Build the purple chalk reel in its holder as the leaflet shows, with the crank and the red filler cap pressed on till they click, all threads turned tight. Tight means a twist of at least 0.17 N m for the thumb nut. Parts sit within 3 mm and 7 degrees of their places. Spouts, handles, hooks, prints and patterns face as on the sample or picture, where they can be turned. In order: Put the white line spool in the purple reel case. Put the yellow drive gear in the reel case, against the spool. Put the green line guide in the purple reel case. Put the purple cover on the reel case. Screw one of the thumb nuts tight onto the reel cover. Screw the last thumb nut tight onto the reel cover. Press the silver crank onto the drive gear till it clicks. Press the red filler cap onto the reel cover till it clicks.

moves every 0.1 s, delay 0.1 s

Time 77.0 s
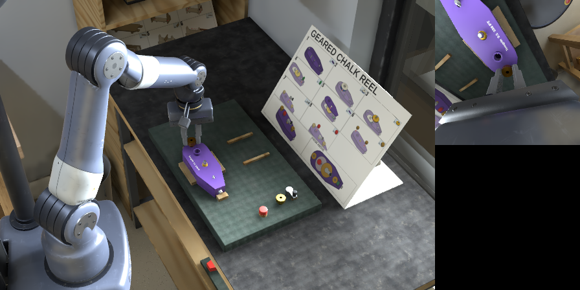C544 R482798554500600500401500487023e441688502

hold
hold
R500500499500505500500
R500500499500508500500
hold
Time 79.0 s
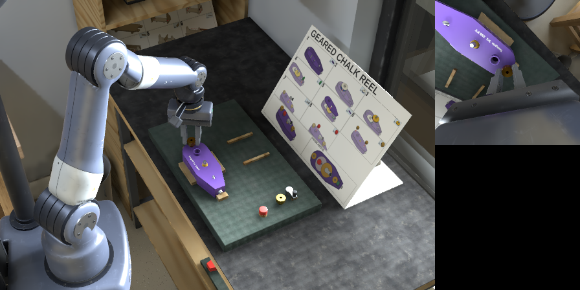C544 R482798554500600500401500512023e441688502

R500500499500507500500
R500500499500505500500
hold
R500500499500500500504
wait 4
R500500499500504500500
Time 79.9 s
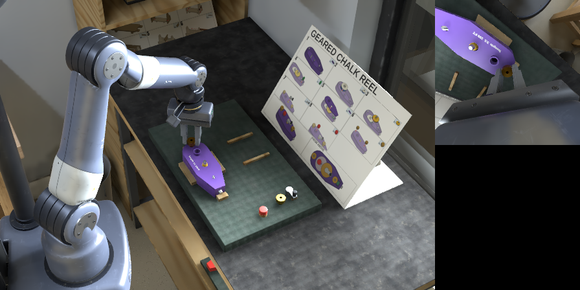C544 R482798554500600500402500519022e441688502

R500500499500507500500
R500500499500506500500
hold
hold
R500500499500500500510
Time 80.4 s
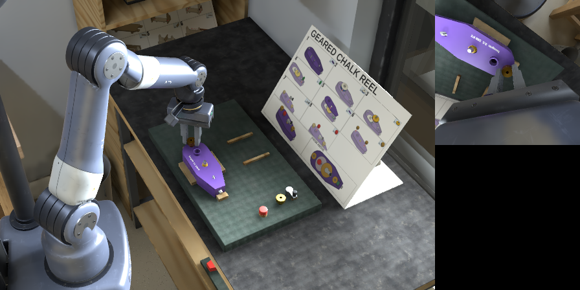C544 R482798554500600500403500526022e441688502

R500500499500500500508
hold
hold
R500499499501496500500
R500499499501480499500
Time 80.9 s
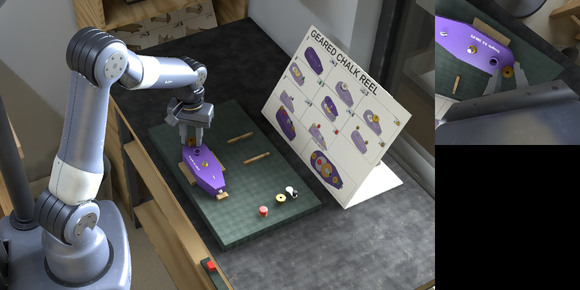C544 R482799554500600500403500525030e441688502

R500499499501462499500
R500499499500454499500
R500500499500456500480
R500500499500472500500
hold
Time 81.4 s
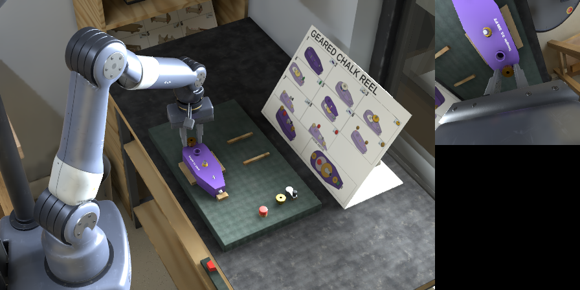C544 R482799554500600500409500459022e441688502

hold
hold
R501499500500503500500
R501499500500507500500
R501499499500509499500
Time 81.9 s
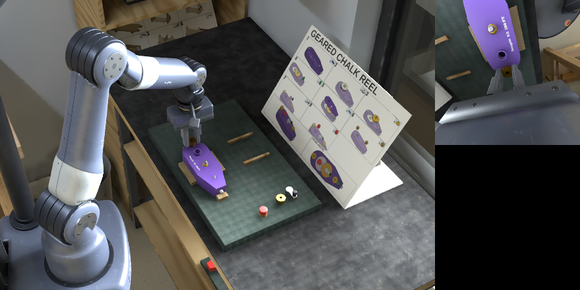C544 R482799554499600500409500458021e441688502

R500499499501509499500
hold
R500499499500503500500
hold
hold
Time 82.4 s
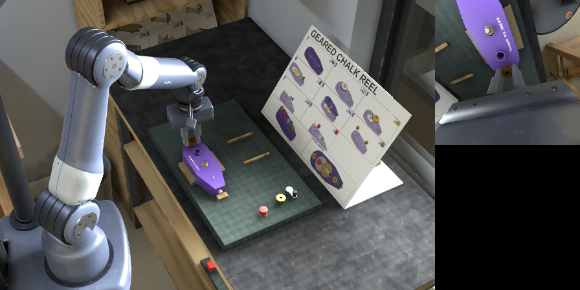C544 R482799554500600500406500466021e441688502

hold
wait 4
R500498499500501500510
R500498499500501500508
hold
R500500499
